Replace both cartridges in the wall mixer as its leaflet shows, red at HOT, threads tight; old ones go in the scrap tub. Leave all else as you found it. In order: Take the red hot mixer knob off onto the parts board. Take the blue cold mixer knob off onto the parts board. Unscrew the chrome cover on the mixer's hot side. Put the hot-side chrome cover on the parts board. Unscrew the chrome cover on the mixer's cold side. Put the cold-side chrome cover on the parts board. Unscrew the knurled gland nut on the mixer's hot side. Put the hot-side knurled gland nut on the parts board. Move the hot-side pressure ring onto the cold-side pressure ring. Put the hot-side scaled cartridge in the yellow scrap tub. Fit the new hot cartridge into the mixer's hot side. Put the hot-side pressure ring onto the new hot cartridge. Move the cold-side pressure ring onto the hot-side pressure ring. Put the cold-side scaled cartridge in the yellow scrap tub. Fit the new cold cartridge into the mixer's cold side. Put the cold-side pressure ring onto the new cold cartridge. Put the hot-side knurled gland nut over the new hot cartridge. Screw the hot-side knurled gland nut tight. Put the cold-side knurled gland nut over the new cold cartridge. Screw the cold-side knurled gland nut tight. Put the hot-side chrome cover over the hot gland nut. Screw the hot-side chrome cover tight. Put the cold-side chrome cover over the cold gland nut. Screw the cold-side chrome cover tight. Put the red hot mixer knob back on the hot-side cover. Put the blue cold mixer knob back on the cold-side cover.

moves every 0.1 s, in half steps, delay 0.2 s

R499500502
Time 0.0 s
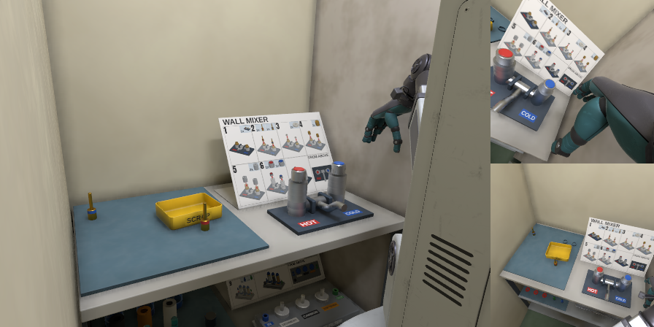C516 R599553486500600500460500592093t515490622i521603619m504605623r487605619l472601598e607517443

hold
Ri501500500r500493502l500498501
Ri502500500m501500500r500464501l501481507
Rm502500500r501441485l504457503
Ri502500500m502500500r503437465l509439482
Rr505459461l509450468
Rr503483470
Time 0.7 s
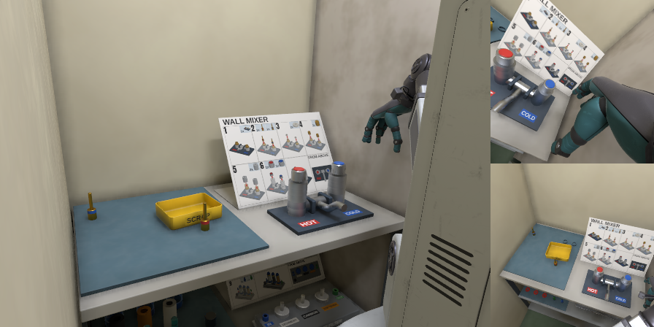C516 R599553486500600500460500592093t515490622i523603619m505605623r487573621l472583605e607517443

Rr501497490l503492483
Rr500499497l502498494
R499498502r500499497
R499490502r500499496l501499498e500490500
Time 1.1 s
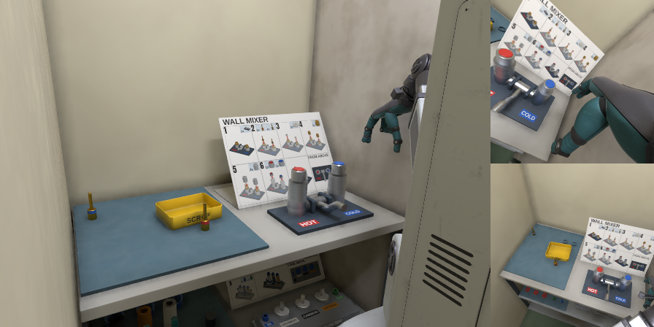C516 R599553486500600500460500592093t515490622i524603619m506605623r491532581l481533574e607517443

R501480503r500499498e500478500
R500470504r500500498e500468500
R498462503e499460502
R499452502e500452500
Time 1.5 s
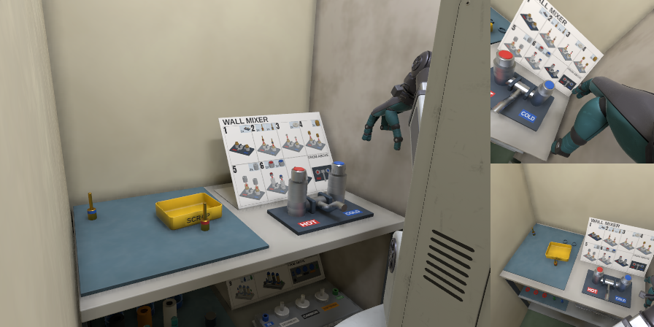C516 R599551486500600500460500592093t515490622i524603619m506605623r491531579l482532571e607515443

R499442502e500444500
R499454502e500454500
R499462502e500462500
R501462503e502462501
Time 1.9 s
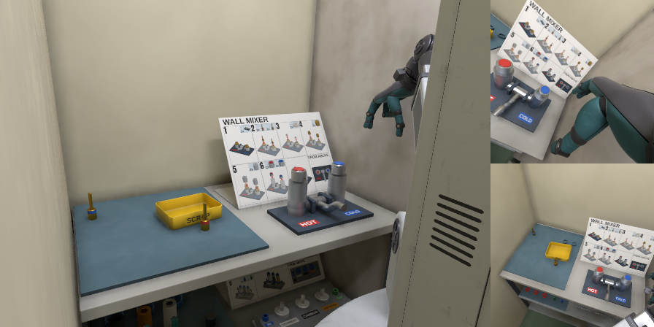C516 R599541486500600500460500592093t515490622i524603619m506605623r491532579l482532570e607505443

R501462503e500460500
R498456503e500456500
R498460503e499460502
R499464502e500462500
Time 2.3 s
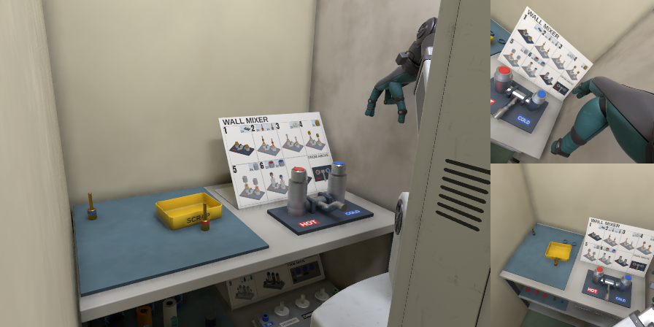C516 R599531486500600500460500592093t515490622i524603619m506605623r491532579l482532570e607494443

R499462502e500460500
R499456502e500456500
R499452502e500452500
R501454503e499454502
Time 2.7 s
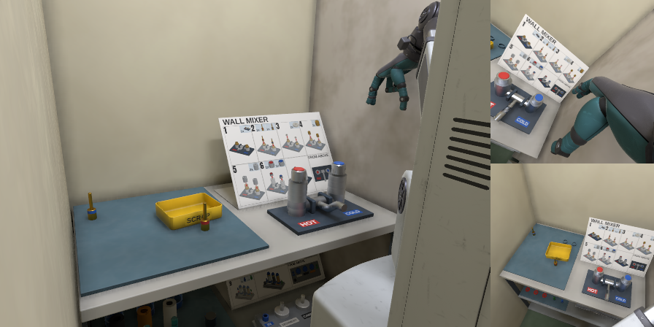C516 R599523486500600500460500592093t515490622i524603619m506605623r491532579l482532570e607486443

R500454504e499454502
R498462503e502462501
R499462502e500462500
R499458502e500458500
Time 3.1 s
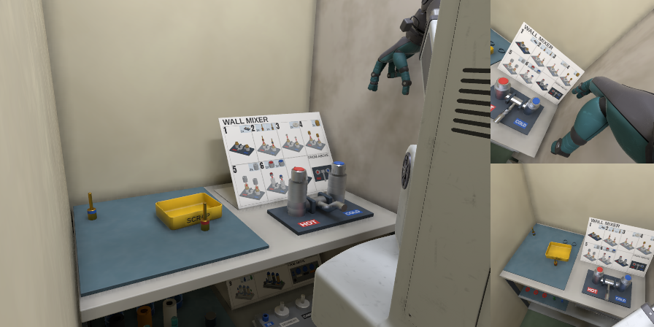C516 R599514486500600500460500592093t515490622i524603619m506605623r491532579l482532570e607478443

R499454502e500454500
R498456503e500454500
R500460504e501460503
R501470503e500466500
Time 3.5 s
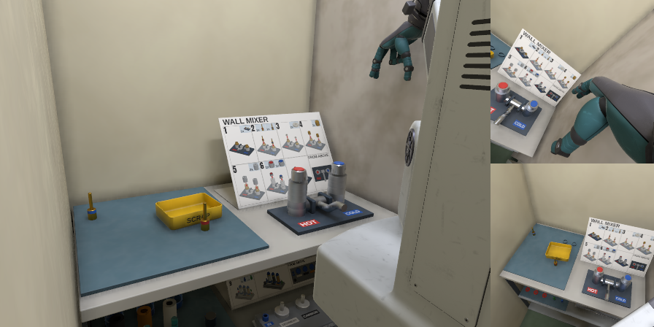C516 R599504486500600500460500592093t515490622i524603619m506605623r491532579l482532570e607467443

R499480502
R499490502
hold
hold
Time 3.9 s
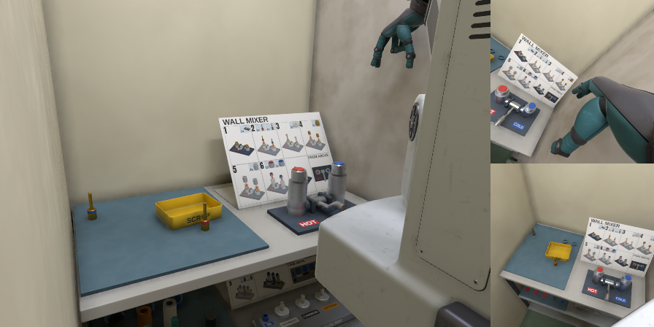C516 R599498486500600500460500592093t515490622i524603619m506605623r491532579l482532570e607462443

hold
hold
B497504500
B492512500
B485522500
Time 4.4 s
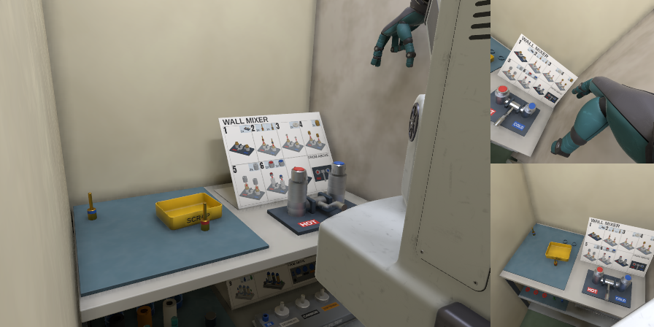C516 R599498486500600500460500592093t515490622i524603619m506605623r491532579l482532570e607462443

B479531500
B475537500
B473541500
B472542500
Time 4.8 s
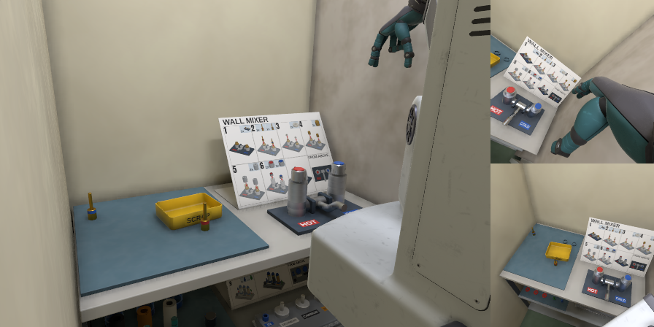C516 R593498475500600500460500592093t515490622i524603619m506605623r491532579l482532570e599462430

B474539499
B477534499
B482527500
B488518500
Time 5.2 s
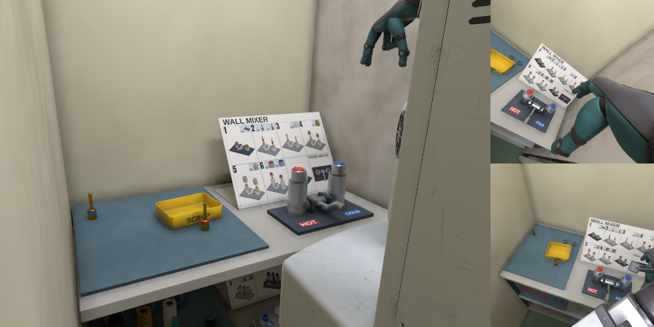C516 R582498458500600500460500592093t515490622i524603619m506605623r491532579l482532570e589462414

hold
hold
hold
hold
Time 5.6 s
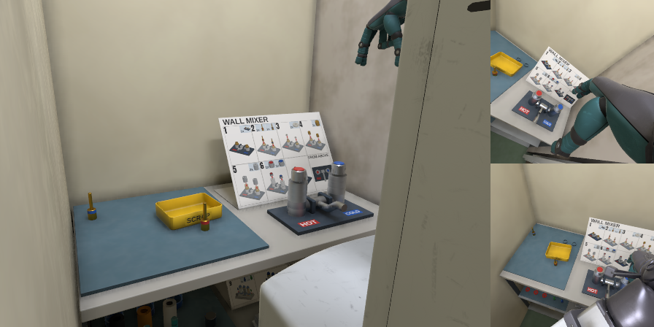C516 R578498451500600500460500592093t515490622i524603619m506605623r491532579l482532570e586462409

hold
hold
hold
R497504505
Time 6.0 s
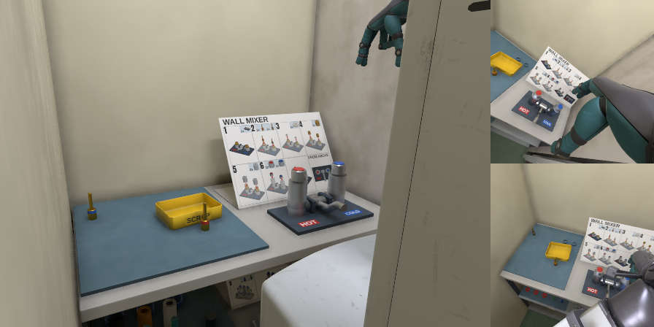C516 R578498452500600500460500592093t515490622i524603619m506605623r491532579l482532570e586462409

R493516512t500504500i500497501m500496500
R485532521t500507500i500494502m500493500
R473554535t500510500i500491503m500490500
R462574547t500511500i500492502m500489500
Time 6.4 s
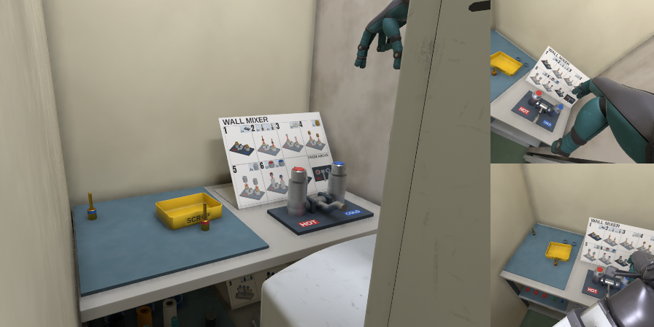C516 R577501454500600500460500592093t515493622i524601620m506602623r491532579l482532570e585465410

R457586554t500512500i500491502m500489500
R455590554t500512500i500491501m500488500
R452590550t500510500i500490501m500488500
R448592546t500507500m500495500
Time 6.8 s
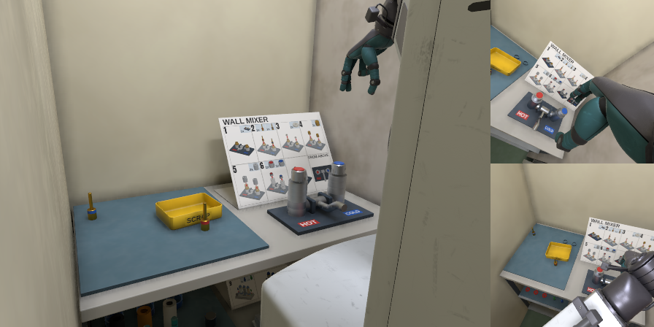C516 R570516463500600499460501592071t515505622i524591622m506590623r491532579l482532570e580475416

R444592541t500505500i500494500m500496500
R440592536t500502500i500499500m500499500
R438592532t500504499i499494500m500492499r500499498l500500499
R435590528t500496500i500499500m500499500r500500499l500501500
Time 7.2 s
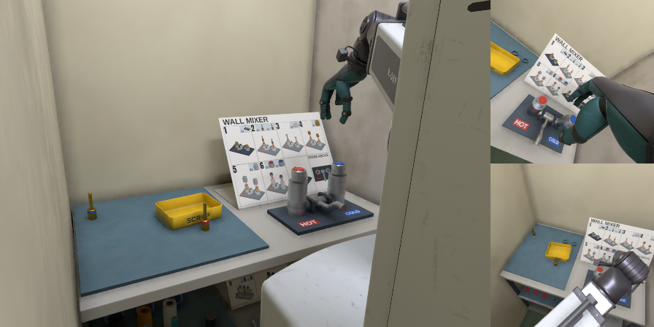C516 R559535472500600499460501592052t515514622i524582623m506582623r491532579l482532570e572490424

R435586528t500499500i500498500m500499500
R441582527502500501500t500503500i500498500m500499500
R455564519t501518497i499491499m500491498r500499496l501499498
R468544513t500501500i500500499m500501500r500499500l500500501
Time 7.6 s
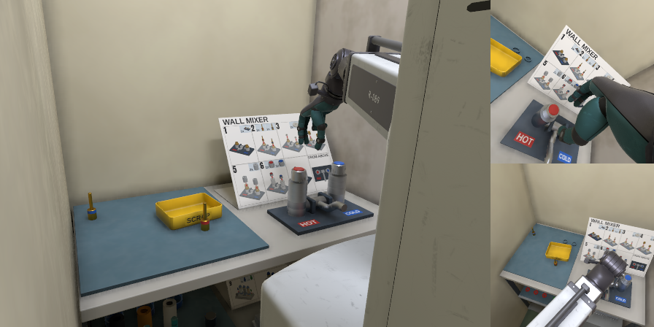C516 R546554478500600499460501592051t515513622i524580623m506579623r491532578l482533570e562505429

R484522507i500502500
R495508504r500500501
hold
Ri500501500
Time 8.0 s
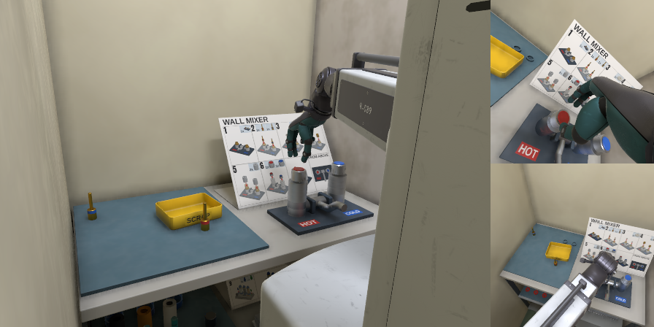C516 R541562480500600500460500592047t515517622i524579623m506579623r491531578l482532570e556513431

R501502503
R504510509
R506522513
R504532512
R501538506t500502500i500498500m500498500
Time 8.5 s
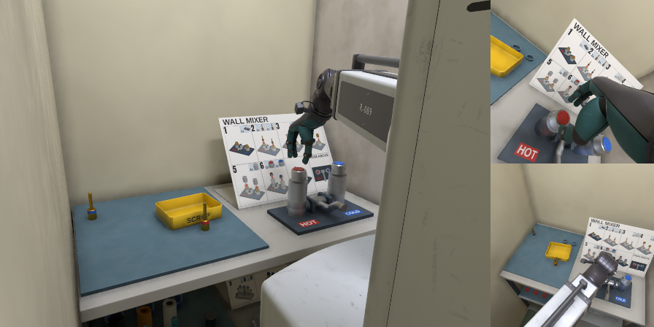C516 R541563481500600500460500592049t515515622i524580623m506579623r491531578l481532570e556514432

R501540503t500501500i500499500m500499500
R502536501t500506499i500497500m500497499r500500498l501500499
R501528503t500501500i500499500m500499500r500501500l501500500
R499518502t500503500i500497500m500497500
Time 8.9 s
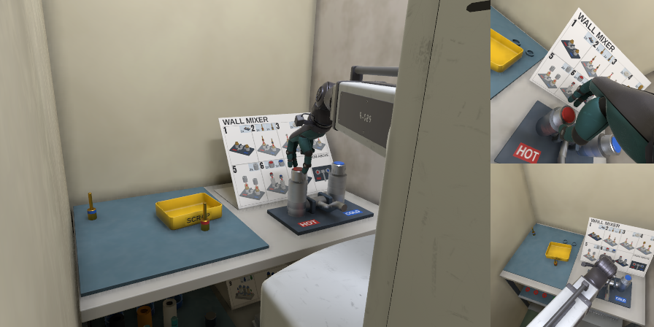C516 R542572482500600500460500592046t515517622i524578623m506578623r491531578l482532570e557521433

R499510502t500502500r500500499
Rt500498500i500499500m500499500r500499500l500500501
Rt500499500
Rt500504499i500498500m500498500r500499499l501500500
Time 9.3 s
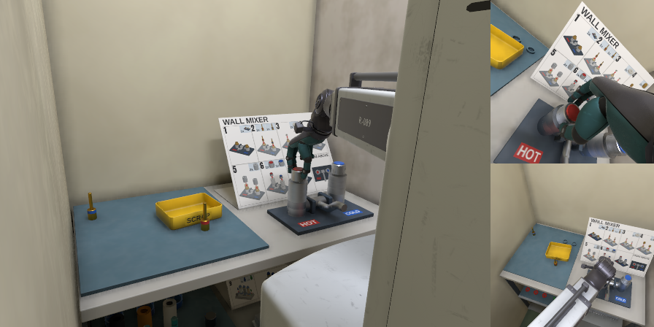C516 R542574482500600500460500592041t515520622i524576623m506575623r492531578l482532570e557523433

Rt500501500i500499500m500499500r500500499l500500501
Rt500504500i500496500m500496500
Rt500503500i500496500m500496500
Rt500504500i500496500
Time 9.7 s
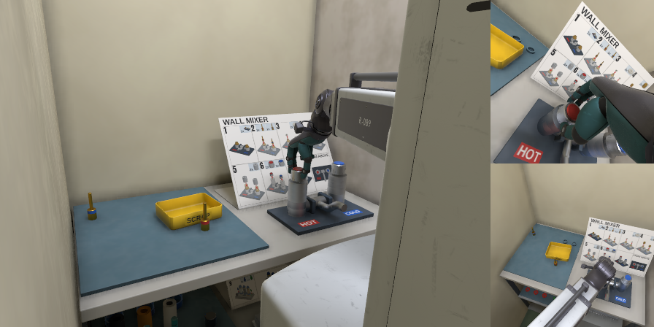C516 R542574482500600500460500592039t515521621i523575623m506574623r492531578l482532570e557523433

Rt500501500i500501500m500499500l501501500
Rt500507499i500499500m500498499r500500498l501500498
Rt501512497i499496499m500495498r500499496l502499496
Rt501513497i499494499m500494498r500499496l502499496
Rt501513497i499493499m500492498r500499496l502499496
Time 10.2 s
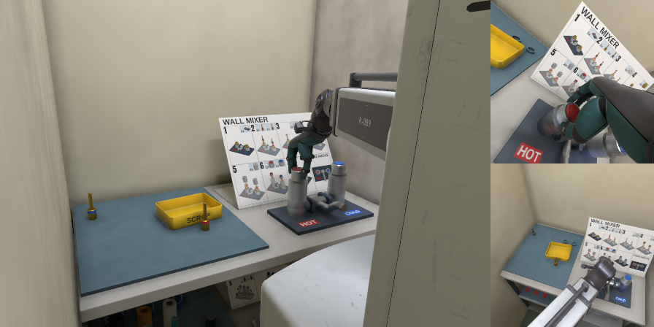C516 R542574482500600500460500592035t515522622i524573623m506573623r492531577l482532570e557523433

R500498500r500499496l502499496
R500482500r500499496l501499496
R499466502r500499496l501499496
R496452502r500499496l501500497
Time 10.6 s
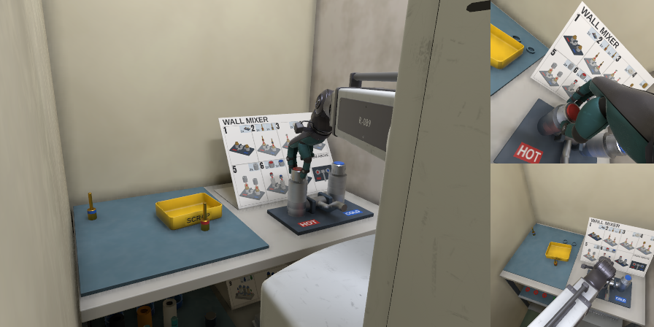C516 R542574482500600500460500592033t515523622i523571623m506572623r492530573l483530564e557522433

R489448498r500499496l501500497
R466460491
R440480484r500499496l500500498
R416502476
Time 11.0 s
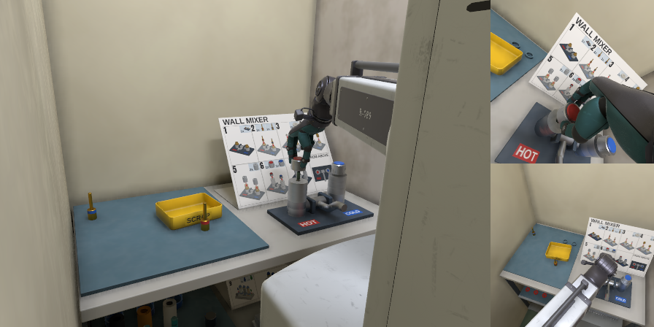C516 R540564481500600500460500592033t515523622i523571623m506572623r492529569l484530560e554515432

R400518471i500495499r500500496l500501499
R394526470
R394528470
R397530469
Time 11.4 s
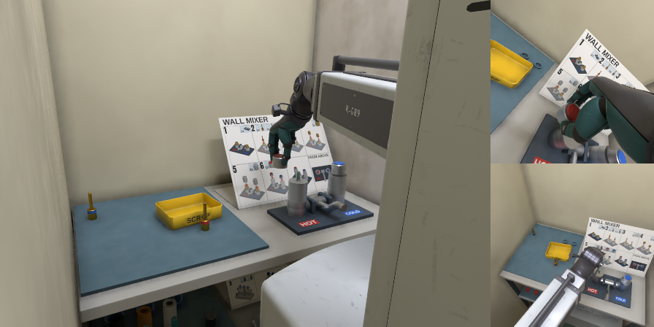C516 R521565476500600500460500592033t515523622i523571623m506572623r492528566l483530558e538516427

R397530469t500513497r500501497l500501500
R396528471
R396530471
R397530469
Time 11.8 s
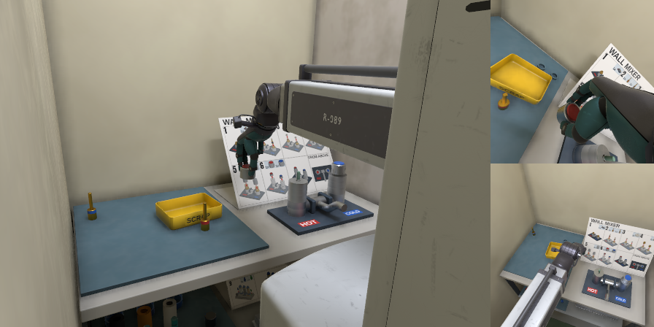C516 R499571469501600500460500592033t515523622i524571622m506572623r492529565l483531557e521521422

R397530469
R397528469
R396528471
R397530469
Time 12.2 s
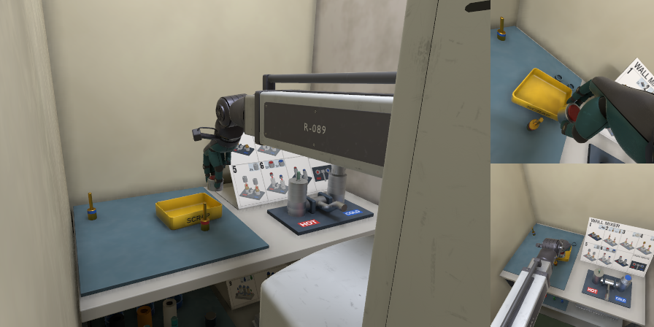C516 R480577463501600500460500592032t515524622i524570622m506572623r492529564l483531556e507525418

R399530470
R399530470
R400534471
R410542475
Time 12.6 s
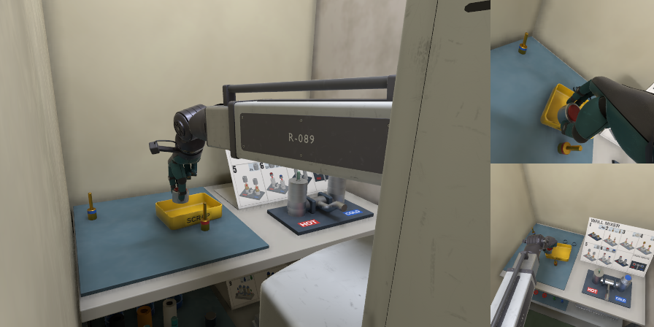C516 R455584456501600500460500592032t515524622i524570622m506572623r492529564l483531556e483532413

R424552479
R455558486
R482554496
R497540501
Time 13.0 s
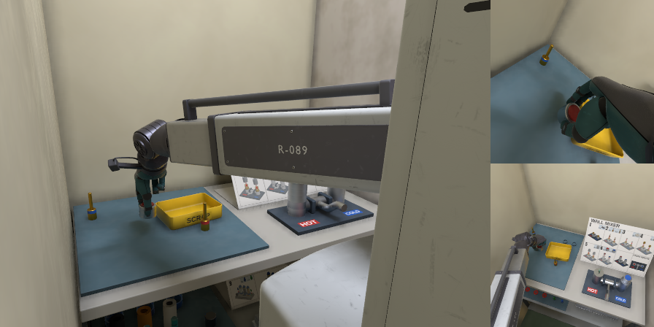C516 R437594451501600500460500592032t515524622i524570622m506572623r492529564l483532556e469541410

R502526501499500502500
hold
hold
R501500503
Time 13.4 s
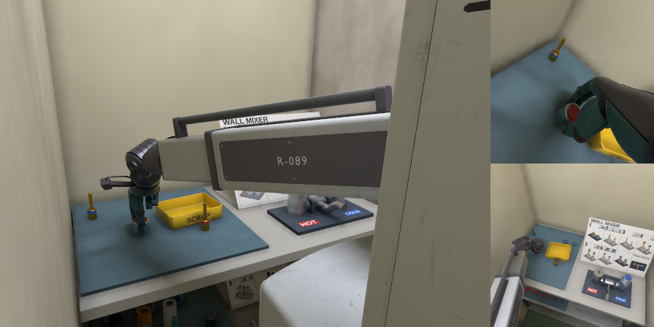C516 R436602450500600500460500592032t515524622i524570622m506572623r492529564l483532556e469546410

hold
hold
Rt502513497m500492498
R502500504
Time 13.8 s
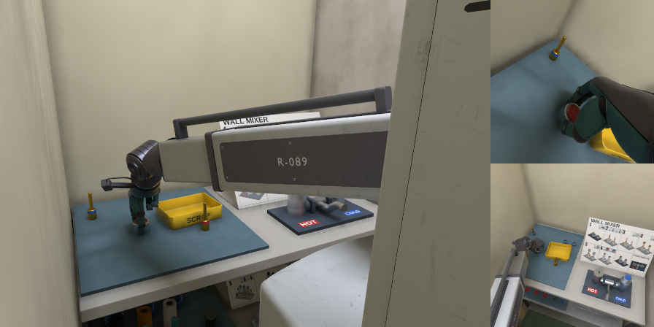C516 R436602450500600500460500592032t515524622i524570622m506572623r492529564l483532556e469546410

hold
hold
hold
Rt500506499i500498500m500496499r500500499
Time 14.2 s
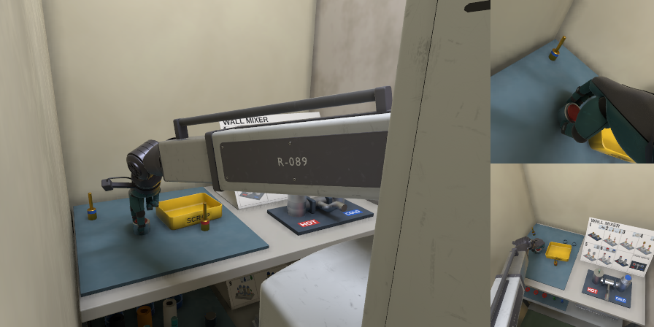C516 R436602451500600500460500592032t516524622i524570622m506572623r492529564l483532556e469546410

R501498503t499500500i500501500m500501500r500501500
Rt500499500r499500500
Ri500501500m500501500r500500499
R502500501t500499500i500501500m500501500r500500499
R502496501t500499500i500502500m500501500r500500501
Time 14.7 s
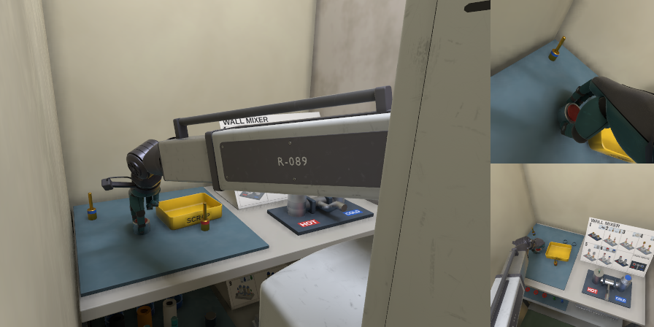C516 R436601451500600500460500592035t516522622i524571622m506574623r492529564l483532557e469546411

R502480501t500494500i500505500m500505500l500500501
R503462502t500494500i500507500m500505500r500499505l500499505
R511446505r499499506l500499508
R524438510t499498500r499502510l500500506
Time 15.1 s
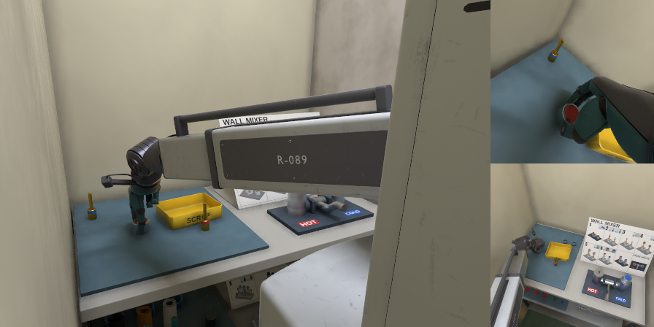C516 R436597451500600500460500592044t516518622i524576623m506578623r492529566l483531558e469543410

R551442520l500500506
R580454531l500502507
R599468538r500501503
R605476539l500501502
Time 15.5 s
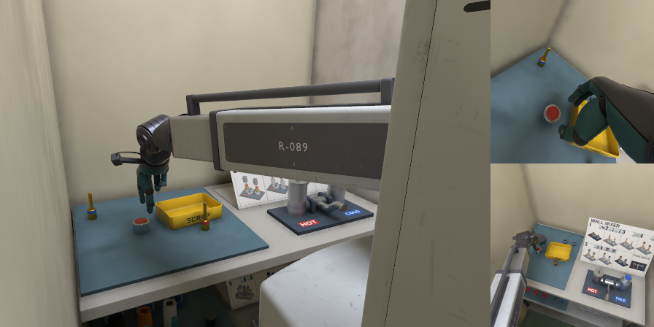C516 R444587453500600500460500592048t515516622i524579622m506579623r491531575l482531565e474535412

R609480541r500500501l500501502
R607482540
R607480540
R609480541
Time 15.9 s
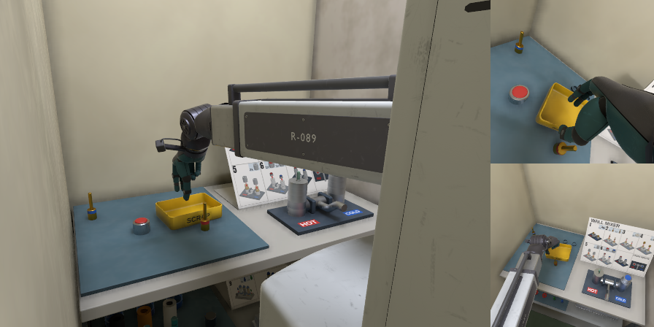C516 R466582461500600500460500592048t515516622i524579622m506579623r492531578l482532569e493530417

R609480541l500500501
R607482540
R607482540
R607482540
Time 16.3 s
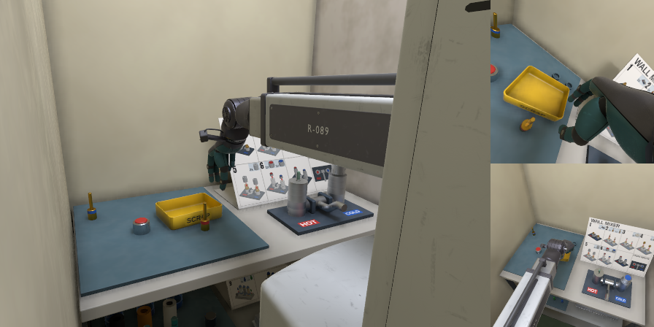C516 R488577469499600500460500592048t515516622i524579622m506579623r492531578l482532570e512526422

R607480540
R606480542
R607482540
R607482540
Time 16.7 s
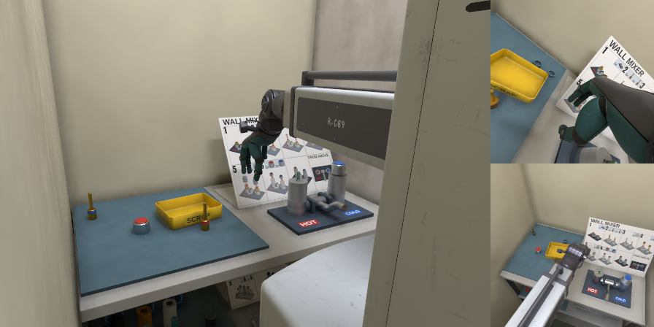C516 R511573477499600500460500592048t515516622i524579622m506579623r492531578l482532570e530523428

R607482540
R607482540
R607482540
R606480542
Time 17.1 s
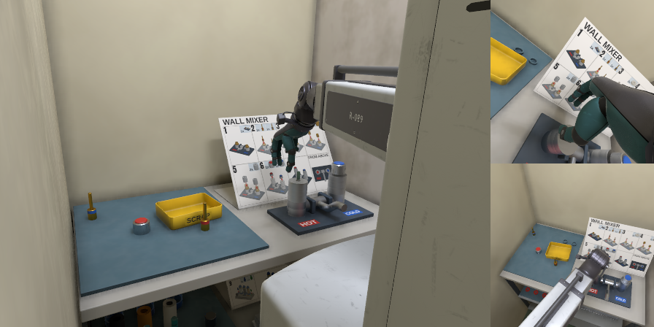C516 R536569486499600500460500592048t515516622i524579622m506579623r492531578l482532570e553519437

R606480542501500498500
R605482539
R602488537
R596492536
